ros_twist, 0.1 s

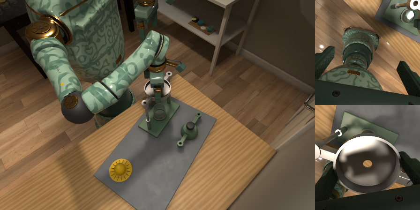R 442 -190 229, -1 0 -100, 36 -93 0, 104. L 349 -20 349, 0 0 -100, 0 -100 0, 110. Base. Camera 633 -632 826, -23 51 -83, 94 34 -5

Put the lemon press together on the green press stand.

right_twist: {linear: {x: 0.000, y: 0.004, z: -0.051}, angular: {x: 0.00, y: 0.00, z: 0.00}}
right_gripper: {position: 0.093}
left_twist: {linear: {x: 0.000, y: 0.000, z: 0.000}, angular: {x: 0.00, y: 0.00, z: 0.00}}
left_gripper: {position: 0.110}
cmd_vel: {linear: {x: 0.000, y: 0.000}, angular: {z: 0.00}}
